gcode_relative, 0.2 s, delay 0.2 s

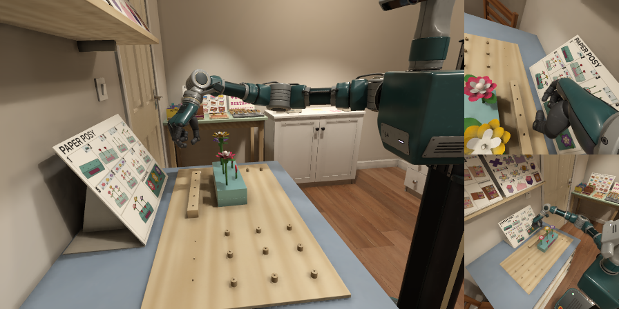R 685 -64 173, -10 5 -99, 52 85 -1, 11, tips 18 28 106, 17 66 108, 6 44 74, -10 40 66, -22 39 59. Base. Camera 490 691 404, 7 -94 -32, -100 -7 -3

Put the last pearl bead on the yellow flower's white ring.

G91 G1 X10.7 Y-35.3 Z-28.6 A1.1 B1.5 C-5.4 S11.4
